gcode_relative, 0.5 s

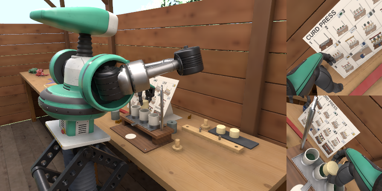R 385 54 190, 0 0 -100, 95 31 0, 41, tips 15 17 124, 24 73 125, 6 73 125, -10 41 62, -22 39 56. L 513 463 152, 0 0 -100, -99 14 0, 69, tips 15 -5 125, 23 -89 125, 6 -89 126, -10 -40 66, -22 -39 59. Base. Camera -267 -839 553, 56 78 -28, 81 -59 -3

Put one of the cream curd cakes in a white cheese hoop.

T1 G91 G1 X-1.3 Y1.4 Z-2.1 A0.0 B0.0 C0.0 S25.7
T1 M100 (thumb) 0.9 0.9 0.3
T2 G91 G1 X0.0 Y0.0 Z0.0 A0.0 B0.0 C0.0 S69.0
